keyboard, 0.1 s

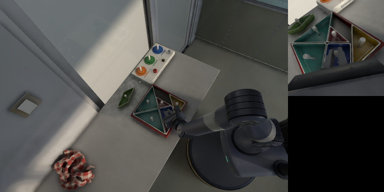R 31 945 329, -35 66 67, 88 -1 47, 15. Base. Camera 1006, -10 90 42, 99 11 0

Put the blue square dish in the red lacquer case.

> a1 f1 z12
